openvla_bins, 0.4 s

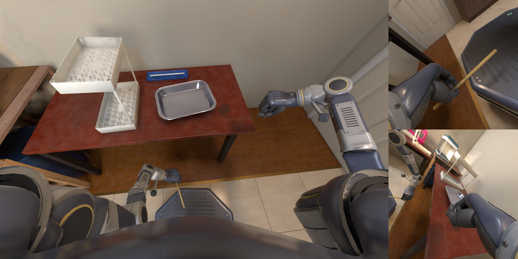R 284 -67 599, -33 42 84, -92 -35 -19, 0, tips 34 65 102, 21 42 63, 6 40 64, -10 37 59, -22 37 54. L -117 334 895, 9 55 83, -99 16 1, 5, tips 16 -37 124, 21 -58 125, 5 -54 125, -13 -50 122, -27 -52 109. Base. Head 0 59. Camera 1272, 0 -51 -86

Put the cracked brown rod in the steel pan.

128 127 128 128 128 128 0 128 128 128 128 128 128 128 128 128 128 128 128 128 128 128 108 104 96 129 104 84 0 128 128 128 128 128 128 128 128 128 128 128 128 128 128 128 128 128 128 128 128
